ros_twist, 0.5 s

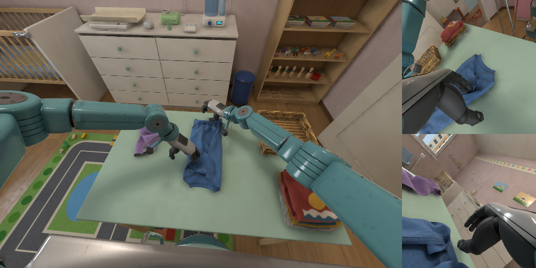R 668 19 847, 35 36 -87, 60 63 50, 33, tips 15 23 124, 21 71 125, 4 71 125. L 424 106 838, 0 21 -98, -1 98 21, 58, tips 15 -10 124, 21 -83 125, 4 -84 125. Base. Camera 135 7 1378, 61 5 -79, 9 -100 0

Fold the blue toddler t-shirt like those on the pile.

right_twist: {linear: {x: -0.008, y: 0.034, z: 0.026}, angular: {x: -0.07, y: 0.06, z: -0.05}}
right_gripper: {position: 0.033}
right_thumb: {thumb_x: 0.000, thumb_y: 0.000, thumb_z: 0.000}
right_index: {index_x: 0.000, index_y: 0.000, index_z: 0.000}
right_middle: {middle_x: 0.000, middle_y: 0.000, middle_z: 0.000}
left_twist: {linear: {x: -0.016, y: 0.031, z: 0.030}, angular: {x: -0.04, y: 0.01, z: 0.23}}
left_gripper: {position: 0.059}
left_thumb: {thumb_x: 0.000, thumb_y: 0.000, thumb_z: 0.000}
left_index: {index_x: 0.000, index_y: 0.000, index_z: 0.000}
left_middle: {middle_x: 0.000, middle_y: 0.000, middle_z: 0.000}
cmd_vel: {linear: {x: 0.000, y: 0.000}, angular: {z: 0.000}}
